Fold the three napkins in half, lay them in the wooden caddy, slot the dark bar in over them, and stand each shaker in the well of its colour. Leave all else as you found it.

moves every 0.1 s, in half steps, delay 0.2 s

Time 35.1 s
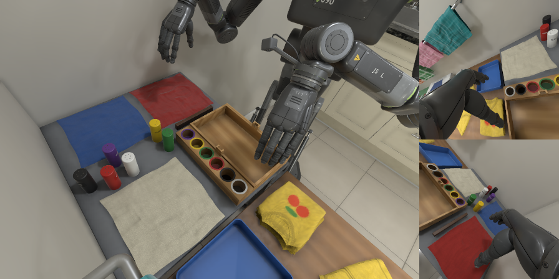C551 R487601422500600500450500413096t515488623i521606624m504606625r487607622l472604602e527608488 L546601332500600500550500587096t515512623i521394624m504394625r487393622l472396602e633577343

R503498499 L503498499
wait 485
Rm500498500
Ri498500500m500481499r500489501l500498501
Ri496500500m500456485r500458494l502476507
Ri495500500m502445462r502437467l506446496
Rm502460457r503451448l507440468
Ri498500500m502484470l505463455
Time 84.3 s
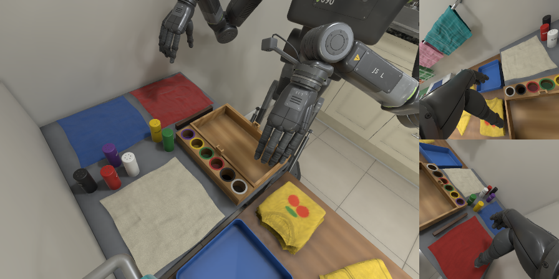C551 R487601422500600500450500413085t515488623i518605624m504571617r487576620l473588608e527608488 L546601332500600500550500587096t515512623i521394624m504394625r487393622l472396602e633577343

Rm501496488l501490465
Rm500499494l500500486
Rm500500495r500500495l500501494
hold
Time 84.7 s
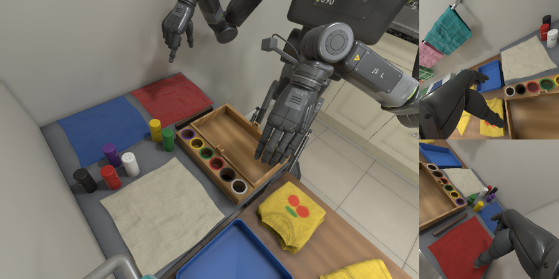C551 R487601422500600500450500413071t515488623i515605624m506544579r490540571l478538564e527608488 L546601332500600500550500587096t515512623i521394624m504394625r487393622l472396602e633577343

hold
hold
hold
Li499500500m500507500r500502500
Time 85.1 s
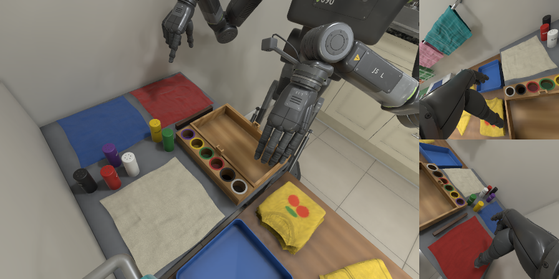C551 R487601422500600500450500413072t515488623i515606624m506544574r490540566l479539560e527608488 L546601332500600500550500587096t515512623i521394624m504394625r487393622l472396602e633577343

Li497500500m500533494r500520501l501508504
Li495500500m501555473r501551487l503537506
Li495500500m502550457r502562457l507561486
Lm502526462r502540448l506552460
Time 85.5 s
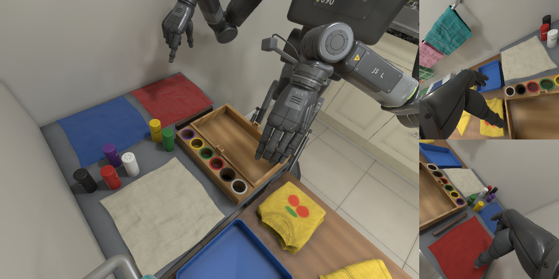C551 R487601422500600500450500413072t515488623i515606624m506544574r490540566l479539560e527608488 L546601332500600500550500587091t515512623i519394624m504418622r487407623l472401605e633577343

Lm501508479r502514464l504525456
Lr501501488l501503471
Lm500500494r500500498l500500492
Lr500499496l500499496
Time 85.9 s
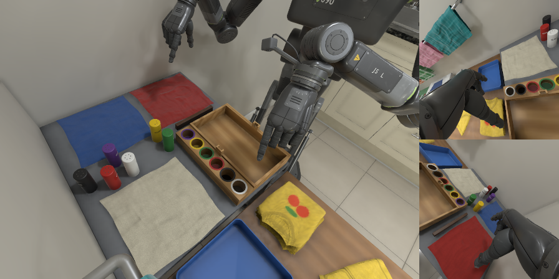C551 R487601422500600500450500413072t515488623i515606624m506544574r490540566l479539560e527608488 L546601332500600500550500587071t515512623i515395624m506457579r490460571l479462566e633577343

Ll500500498
Lr500500498
Lr500500499
hold
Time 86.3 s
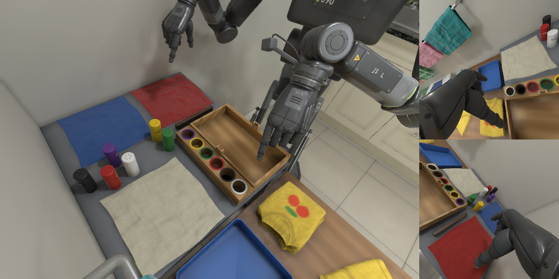C551 R487601422500600500450500413072t515488623i515606624m506544574r490540566l479539560e527608488 L546601332500600500550500587072t515512623i515395624m506456574r490460567l479461560e633577343

hold
hold
hold
hold
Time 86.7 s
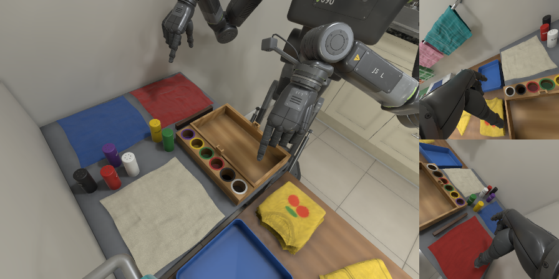C551 R487601422500600500450500413072t515488623i515606624m506544574r490540566l479539560e527608488 L546601332500600500550500587072t515512623i515395624m506456574r490460566l479461560e633577343

hold
hold
hold
hold
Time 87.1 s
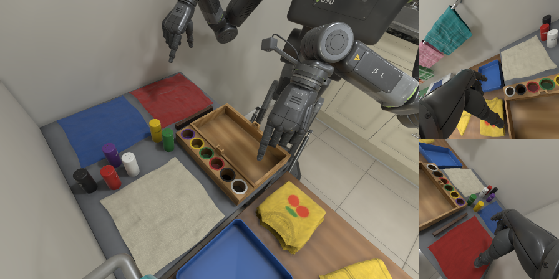C551 R487601422500600500450500413072t515488623i515606624m506544574r490540566l479539560e527608488 L546601332500600500550500587072t515512623i515395624m506456574r490460566l479461560e633577343

hold
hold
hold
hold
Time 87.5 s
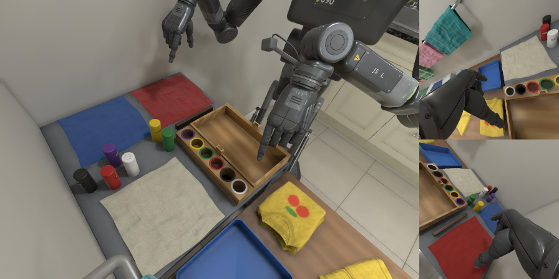C551 R487601422500600500450500413072t515488623i515606624m506544574r490540566l479539560e527608488 L546601332500600500550500587072t515512623i515395624m506456574r490460566l479461560e633577343

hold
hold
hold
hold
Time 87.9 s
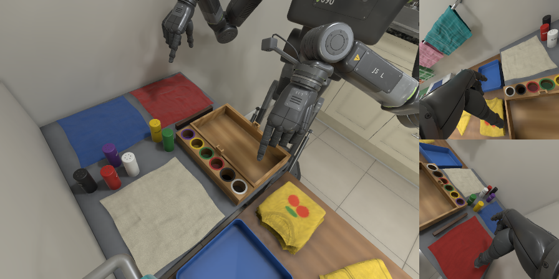C551 R487601422500600500450500413072t515488623i515606624m506544574r490540566l479539560e527608488 L546601332500600500550500587072t515512623i515395624m506456574r490460566l479461560e633577343

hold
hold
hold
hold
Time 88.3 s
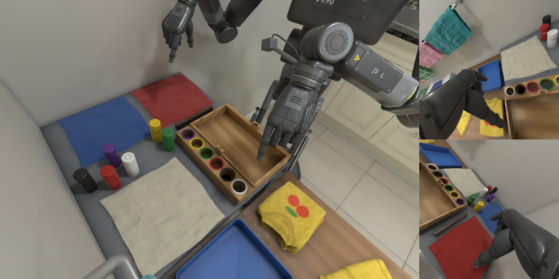C551 R487601422500600500450500413072t515488623i515606624m506544574r490540566l479539560e527608488 L546601332500600500550500587072t515512623i515395624m506456574r490460566l479461560e633577343

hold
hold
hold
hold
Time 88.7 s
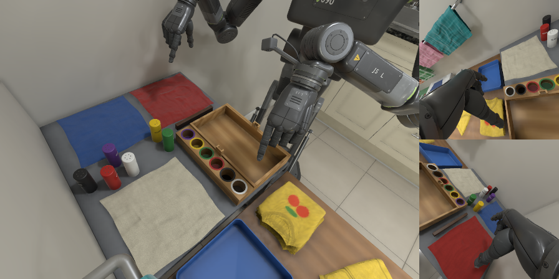C551 R487601422500600500450500413072t515488623i515606624m506544574r490540566l479539560e527608488 L546601332500600500550500587072t515512623i515395624m506456574r490460566l479461560e633577343

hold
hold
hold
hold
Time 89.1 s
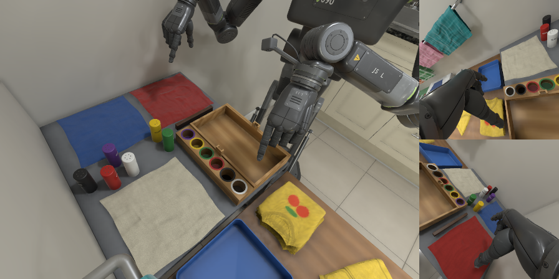C551 R487601422500600500450500413072t515488623i515606624m506544574r490540566l479539560e527608488 L546601332500600500550500587072t515512623i515395624m506456574r490460566l479461560e633577343

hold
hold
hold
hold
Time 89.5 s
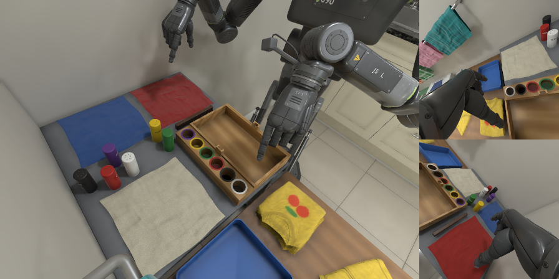C551 R487601422500600500450500413072t515488623i515606624m506544574r490540566l479539560e527608488 L546601332500600500550500587072t515512623i515395624m506456574r490460566l479461560e633577343

R503498495 B500500498
R504498490500498500500 B500500495
R504496486500496500500 B500500492
R505496482500496500500 B500500490
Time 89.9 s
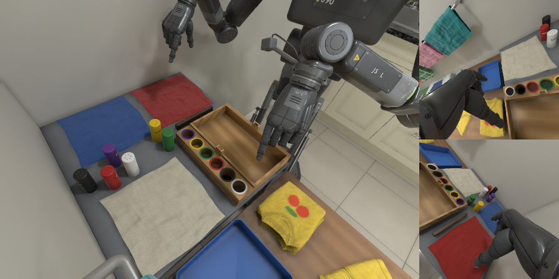C551 R487601422500600500450500413072t515488623i515606624m506544574r490540566l479539560e527608488 L545601332500600500550500587072t515512623i515395624m506456574r490460566l479461560e633577343

R505498477500494500500 B500500488
R507498474500494500500 B500500486
R507498471499494502500 B500500485
R507498467499492502500 B500500483
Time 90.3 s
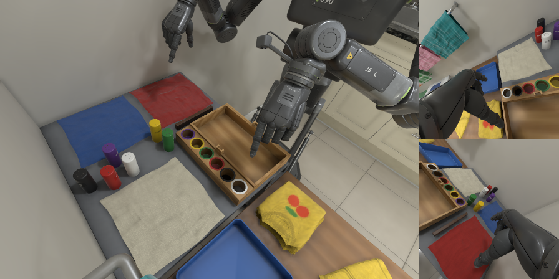C551 R487601422500600500450500413072t515488623i515606624m506544574r490540566l479539560e527607488 L542601334500600500553500585072t515512623i515395624m506456574r490460566l479461560e630577342

R508498465500492500500 B500500481
R509496463500490500500 B500500479
R509498460500490500500 B500500479
R508498458500490500500 B500500478
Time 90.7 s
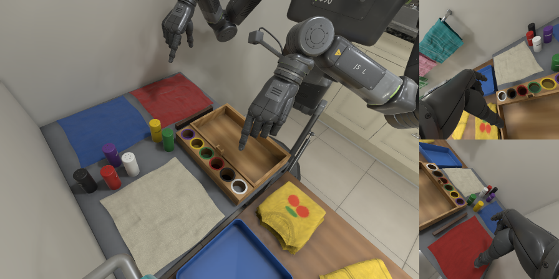C551 R487601422500600500450500413072t515488623i515606624m506544574r490540566l479539560e526607489 L536601338500600500557500582072t515512623i515395624m506456574r490460566l479461560e625577341

R509498456500490500500 B500500477
R511496457500490500500 B500500477
R512496455497490501500 B500500477
R512498455497490501500 B500500477
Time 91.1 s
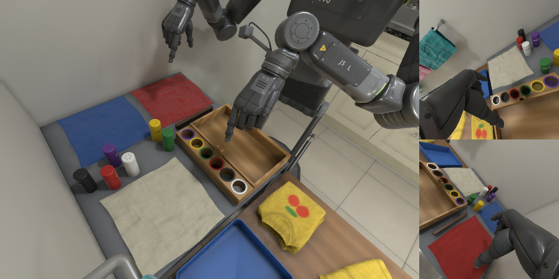C551 R486601422500600501450501413072t515488623i515606624m506544574r490540566l479539560e526606490 L529601344500600500563500578072t515512623i515395624m506456574r490460566l479461560e619577341

R511498457500490500500 B500500477
R510496459500490500500 B500500477
R510496459500492500500 B500500478
R509498460500492500500 B500500480
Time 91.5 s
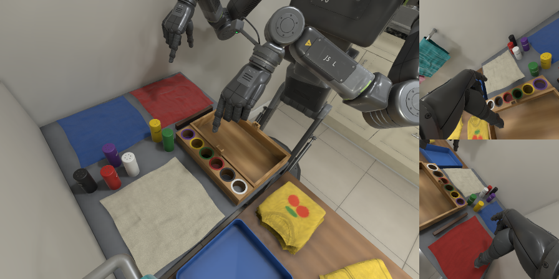C551 R487601422500600500450500413072t515488623i515606624m506544574r490540566l479539560e527606491 L523601350500600500568500573072t515512623i515395624m506456574r490460566l479461560e612577340

R509498463499492502500 B500500481
R509498468499492502500 B500500483
R507496471500492500500e496502476 B500500485
R507496474500494500500 B500500486
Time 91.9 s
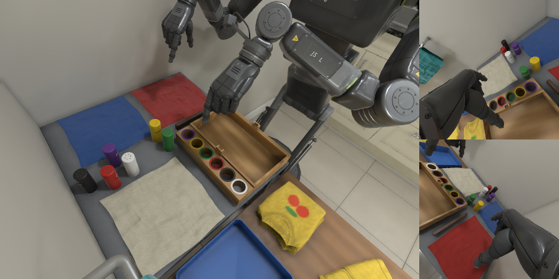C551 R487601422500600500450500413072t515488623i515606624m506544574r490540566l479539560e527605491 L517601355500600500573500569072t515512623i515395624m506456574r490460566l479461560e605577341

R505498477500494500500 B500500488
R507498481 B500500490
R504496486 B500500493
R504498490500498500500 B500500495
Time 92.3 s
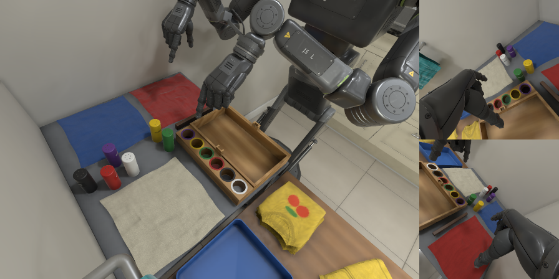C551 R486601422500600500451500413072t515488623i515606624m506544574r490540566l479539560e528605490 L514601359500600500575500566072t515512623i515395624m506456574r490460566l479461560e601576341

R503498495 B500500497
R504498498
hold
hold
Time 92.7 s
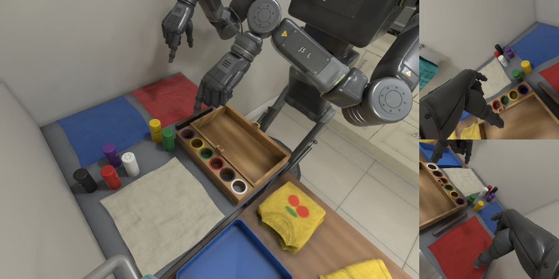C551 R486601422500600500450500413072t515488623i515606624m506544574r490540566l479539560e528605490 L513601360500600500576500565072t515512623i515395624m506456574r490460566l479461560e599576341

hold
hold
hold
hold
